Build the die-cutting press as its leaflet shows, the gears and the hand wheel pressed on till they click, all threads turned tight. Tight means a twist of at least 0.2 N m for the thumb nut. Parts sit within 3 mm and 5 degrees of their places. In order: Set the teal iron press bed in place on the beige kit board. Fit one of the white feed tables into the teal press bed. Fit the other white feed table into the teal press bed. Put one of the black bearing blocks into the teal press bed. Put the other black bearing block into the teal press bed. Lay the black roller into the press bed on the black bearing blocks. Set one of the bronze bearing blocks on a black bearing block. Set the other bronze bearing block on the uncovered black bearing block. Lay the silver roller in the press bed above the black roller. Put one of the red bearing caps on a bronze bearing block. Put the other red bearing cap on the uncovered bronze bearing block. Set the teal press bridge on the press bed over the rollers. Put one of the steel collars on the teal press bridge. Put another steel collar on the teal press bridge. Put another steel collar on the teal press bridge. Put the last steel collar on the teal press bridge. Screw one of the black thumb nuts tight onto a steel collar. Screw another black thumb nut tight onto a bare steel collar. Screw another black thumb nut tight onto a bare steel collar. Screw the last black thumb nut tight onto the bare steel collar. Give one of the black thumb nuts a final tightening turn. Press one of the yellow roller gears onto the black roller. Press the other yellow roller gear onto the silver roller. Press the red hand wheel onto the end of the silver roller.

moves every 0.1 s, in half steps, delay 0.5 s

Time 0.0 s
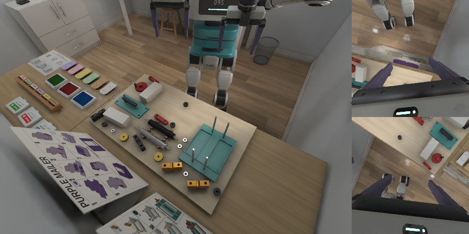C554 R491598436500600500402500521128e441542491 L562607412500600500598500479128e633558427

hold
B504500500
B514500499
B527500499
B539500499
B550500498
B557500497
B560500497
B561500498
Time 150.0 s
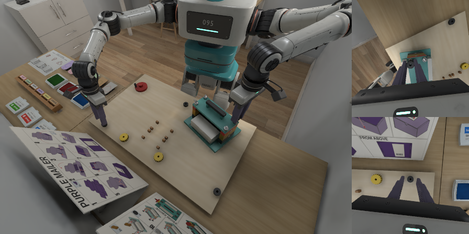C554 R403656355486598484426500567043e420581440 L553630336500600500421500439024e622550365

R499500502500500500460
R499500502500500500460
R500500500500500500460
R500500500500500500463
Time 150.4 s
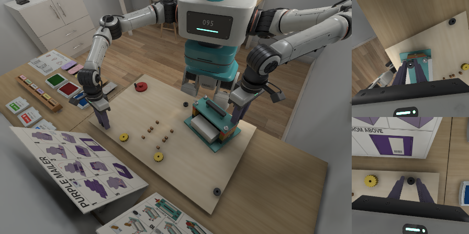C554 R403663355486598484426501567043e420585439 L553631336500600500421500439024e622552364

hold
hold
hold
hold
hold
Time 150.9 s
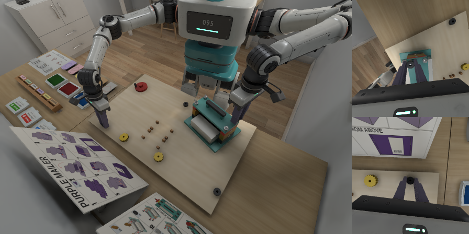C554 R403663355486598484426501567025e420585440 L553631336500600500421500439024e622552364

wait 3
R513484501500496500500 L499502502500500500510
R534468501502492501500 L499502502500500500507
R567462503503482499500
R598464505503472499500 L496502503
R613464506503468499500 L485502510
R620462507504466497500e507474492 L477502512
R621462508502464497500e510474487 L498502487
R622462507502464497500e515474481 L523500463
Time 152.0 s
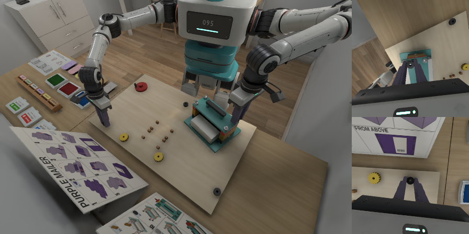C554 R406659355487598484424500565024e420583440 L553631336500600500421500439024e622552364

R621462506501466498500 L532500467
R621464506503466499500 L523500497
R620462507501466498500 L494498531
R620460507499466497500 L470498545
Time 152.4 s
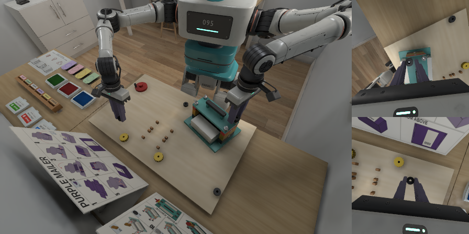C554 R430651357491598483411499545024e420578441 L551632338501600500421501439031e620551363

R620462507499466497500 L467498530
R621462508500464500500 L479498500
R622462507498464499500 L507500467
R621462506498466499500e555474460 L531502453
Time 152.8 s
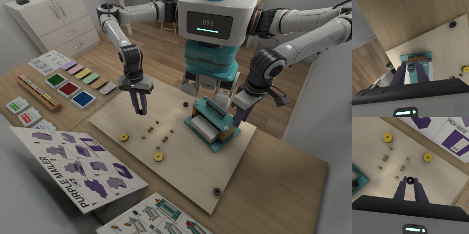C554 R457643358496598482402499520024e424573436 L556632334500600500421500439031e624553364

R614464505498468499500e558474462 L532500467
R605466504498470499500e556480465 L521500500
R579476506497476498500e544486474 L494500531
R554484503497484498500 L470500545
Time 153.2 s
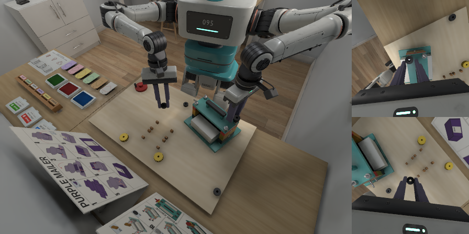C554 R484634359501598481400500493024e432568427 L550632339500600500421500439031e620551363

R524500502 L466500532
R506512501 L479500500500500500500
R500516500 L505500466
R499512497 L531500453
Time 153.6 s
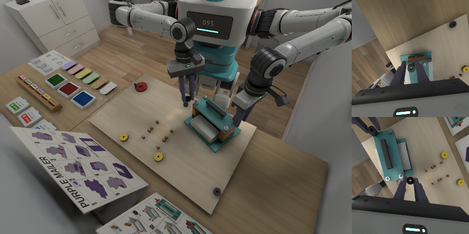C554 R509626361506598481405500468024e445563418 L556632334500600500421500439031e624553364

R499506497 L534500468
L521500500
L493500533
L470500545e483482502
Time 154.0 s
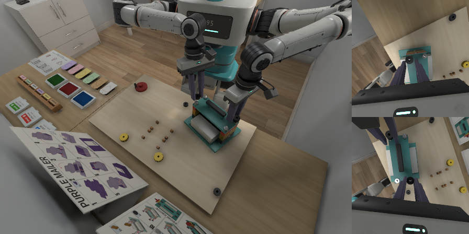C554 R517625361508598480408500462024e449563416 L550632339500600499421500438031e620552363

L467498530
L475498504
L486500492
hold
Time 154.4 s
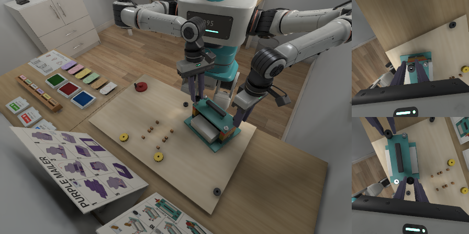C554 R516627361508598480408500462024e449563416 L556632334500600500421500438031e624554364

hold
R499504502 L516500472
R501508503502498501500 L534500452
R502512501 L535500467
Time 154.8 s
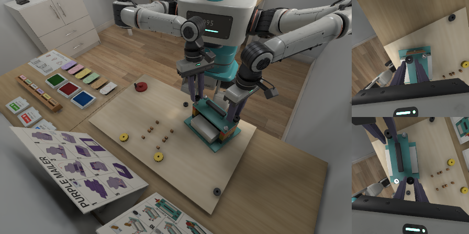C554 R516627361508598480408500462024e449563416 L550632339500600499421500438031e620551363

R500516500 L522500498
R499516502 L494500531
R499514502 L470498545
R499516502 L467500530
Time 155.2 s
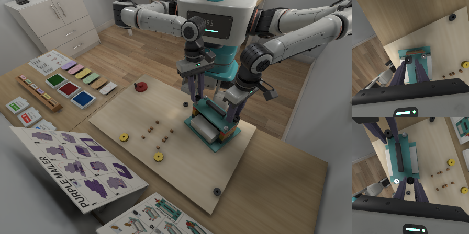C554 R516627361508598480408500462024e449563416 L551632337501600500421501438031e620552363

L476500502
R499516502503500499500 L486500492
hold
hold
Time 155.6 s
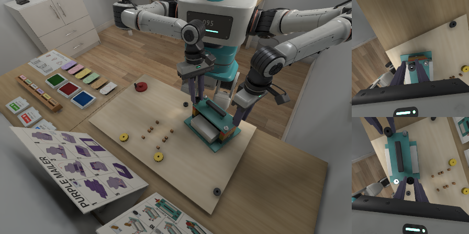C554 R517629361508598481408500461024e449564416 L555632335499600499421499438032e624553364

R503510504 L516500472
R503504506 L534500452
R501504507 L536500465
R496504507 L522500498
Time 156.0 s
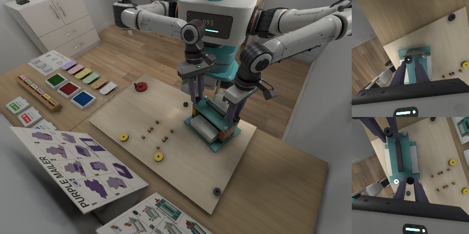C554 R517629361508598480408500461024e448565416 L550632339500600500421500438031e619552363

R495504502 L494500531e503488506
R495502497 L470498545
R498502495 L468498533
R503500495 L478500502
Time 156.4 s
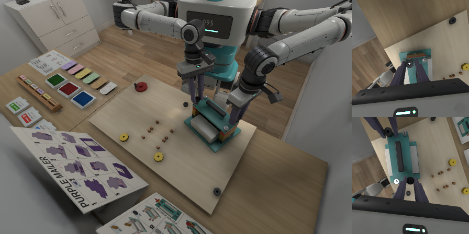C554 R517629361508598480408500461024e448564416 L553632335500600500421500438032e622553363

R506500497 L504500468
R506500501 L530500455
R504506500 L535500467
R502510501 L522500498
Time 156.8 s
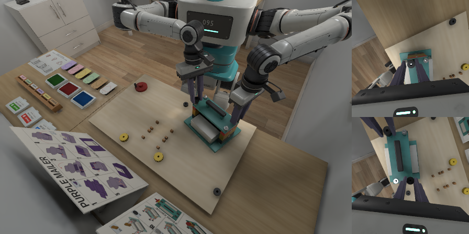C554 R516629361509598481408501461024e448565416 L553632338500600499421499438032e623552364

R502508501 L494502531
L473500544
L478500538
L494500519
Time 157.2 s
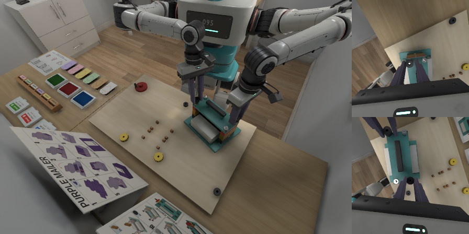C554 R516630361507598481408500462024e449565415 L553632335500600500421500438032e621553363

hold
hold
hold
R503504499
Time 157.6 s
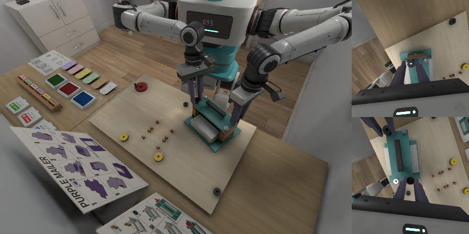C554 R516631361508598481408500461024e448565415 L552632338499600499421499438032e623552364

R503504499500500500510 L503500504
R503504499500500500507 L493500496
L488500484
L506500464
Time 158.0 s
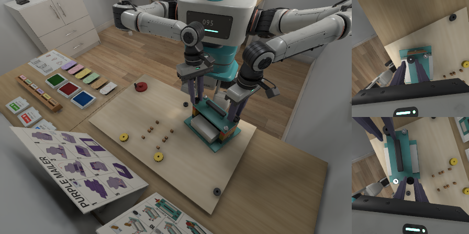C554 R516631361508598481408500461024e448565415 L551632340499600499421499439031e622552364

R500502500500504500500 L531500453
R498502499506522501500 L532500467e523504508
R498502499512540500500 L521500500
R500500500513548501500 L496500532
